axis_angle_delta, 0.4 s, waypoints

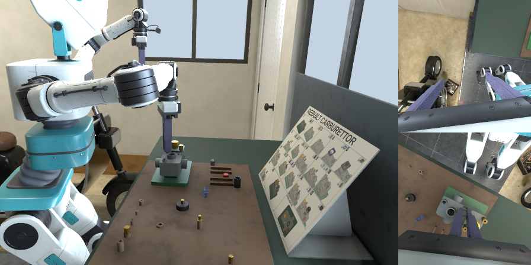R 397 -130 111, 0 0 -100, -5 100 0, 12. L 336 414 317, 0 0 -100, 0 -100 0, 128. Base. Camera 293 -1062 455, 21 93 -29, 98 -22 2

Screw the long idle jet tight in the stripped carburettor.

right position: 0.1 0.0 0.0; rotation: 0.01 -0.01 -1.00 49.5; gripper: 0.0
left position: 0.0 0.0 0.0
base: 0.0 0.0 0.0
